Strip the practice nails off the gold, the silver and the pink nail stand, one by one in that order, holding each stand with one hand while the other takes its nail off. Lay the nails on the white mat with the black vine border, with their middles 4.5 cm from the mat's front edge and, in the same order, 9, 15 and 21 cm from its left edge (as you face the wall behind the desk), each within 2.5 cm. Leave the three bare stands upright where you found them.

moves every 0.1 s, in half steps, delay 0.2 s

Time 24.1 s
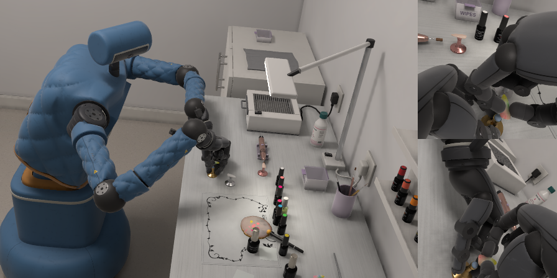C533 R529726565514599506560487579000t518534608i525554608m506545565r487542558e453723512 L528735567485566427403477500002t516467624i525439626m506456566r487459559e500706680

R498496501 Lr500500502
hold
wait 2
R499500474498504501500
R502504446498508504500 Lt502498499i500503499m500500502r500500501
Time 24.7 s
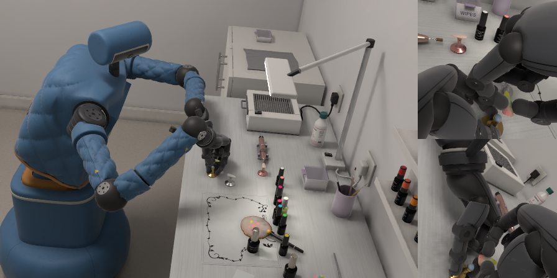C533 R529725565515599506560487579000t518534608i525554608m506545565r487542558e454723512 L528735567485566427403477500002t515467624i525439626m506456568r487459561e500705680

R502508425498516507500 Lt501504499i500497499m500500504r500501503
R505510412498522510500 Lt501509499i501492499m500500506r500502504
R504510408496524511500t500503498i500497498 Lt501509500i501491500
R503512411496524511500 Li500494500r500500503
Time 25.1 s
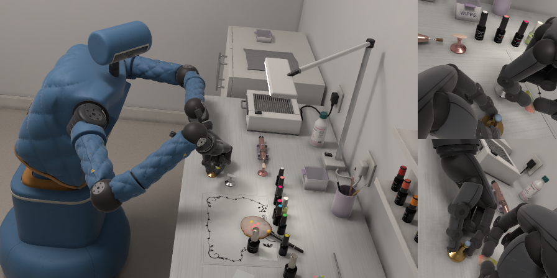C533 R529726557512599505563489576000t518534608i525554608m506545565r487542558e450722510 L528735567485566427403477500003t516467624i525439626m506456569r487459561e500705680

R504512418496522508500 Lr500499503
R503512426496518508500 L498498504r500499503
R503514435496516508500 L502496514r500499503
R502518446497514505500 L506494526r500499502
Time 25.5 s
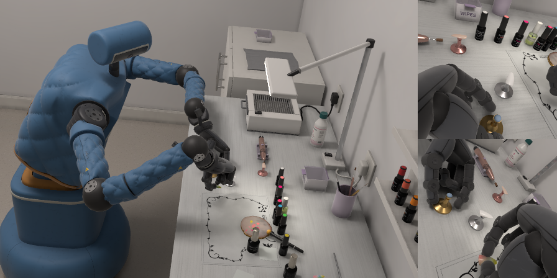C533 R531729534504600501578496563000t517534607i525554608m506545565r487542558e446720509 L528735567485566427403478500016t517476624i526431625m506456575r487461566e500705680

R501524460 L511488538
R500526472 L516484541
R500524487 L530482542500502500500r500500499e510488533
R499522496500502500500e494500500 L545482541e506474529
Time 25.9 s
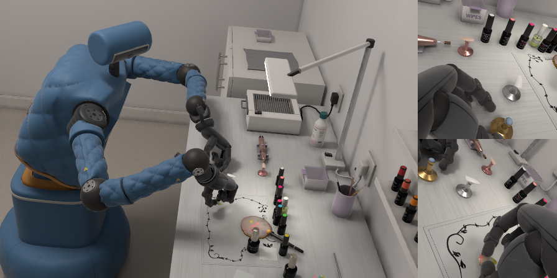C533 R531734523500600499583500555000t517534607i525554608m506545565r487542558e445720508 L530735571485566427403478500016t517477624i526431625m506456575r487460568e501705685

L558480540t500499500r500500498e503482526
R496500501 L560480541e504498520
L557486536e503506513
L546488529
